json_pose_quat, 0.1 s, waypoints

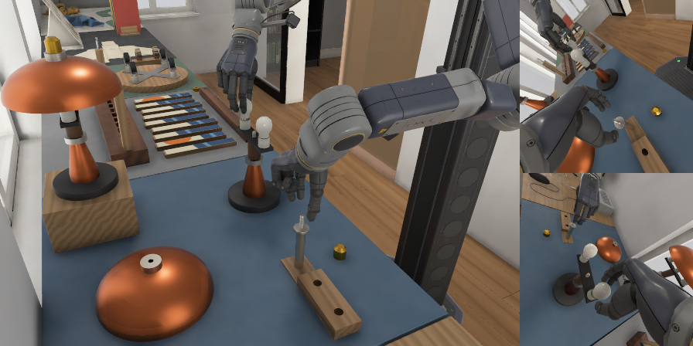R 478 -1 1010, 0 -1 -100, 50 87 -1, 41, tips 15 19 124, 24 74 125, 6 75 125, -10 40 64, -21 39 59. L 432 310 934, 0 0 -100, -10 99 0, 48, tips 15 -15 125, 23 -78 125, 6 -78 125, -10 -40 66, -21 -39 60. Base. Camera 644 876 1348, -20 -84 -51, -97 22 0
{"right": {"position": [0.478, -0.001, 1.010], "rotation": [0.002, 0.258, 0.966, -0.005], "gripper": 0.041, "thumb": [0.015, 0.019, 0.124], "index": [0.024, 0.074, 0.125], "middle": [0.006, 0.075, 0.125], "ring": [-0.010, 0.040, 0.064], "little": [-0.021, 0.039, 0.059]}, "left": {"position": [0.432, 0.310, 0.934], "rotation": [0.000, 0.051, -0.999, -0.001], "gripper": 0.048, "thumb": [0.015, -0.015, 0.125], "index": [0.023, -0.078, 0.125], "middle": [0.006, -0.078, 0.125], "ring": [-0.010, -0.040, 0.066], "little": [-0.021, -0.039, 0.060]}, "base": [0.000, 0.000, 0.000]}

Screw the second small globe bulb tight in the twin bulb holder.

{"right": {"position": [0.479, 0.000, 1.010], "rotation": [0.001, 0.154, 0.988, 0.000], "ring": [-0.010, 0.040, 0.066], "little": [-0.021, 0.039, 0.060]}, "left": {"position": [0.432, 0.311, 0.934], "index": [0.023, -0.079, 0.125], "ring": [-0.010, -0.040, 0.067]}, "base": [0.000, 0.000, -0.001]}
